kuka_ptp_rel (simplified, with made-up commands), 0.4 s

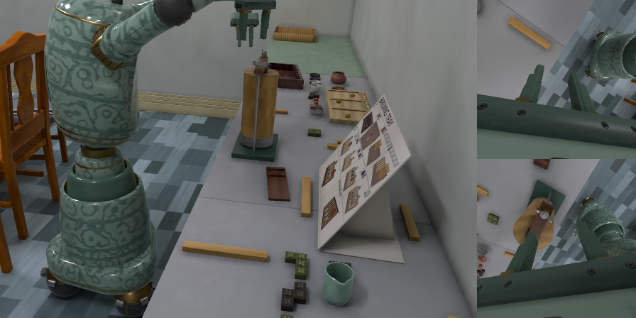R joints 146 49 -106 82 -123 147 43, 497 -339 395, -1 0 -100, -93 -36 1, 60. L joints 120 37 -97 72 -91 102 -86, 600 186 266, 0 -38 -92, -100 0 1, 38. Torso joints 238. Base. Camera 181 -1569 618, 21 87 -44, 98 -21 4

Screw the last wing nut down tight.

END
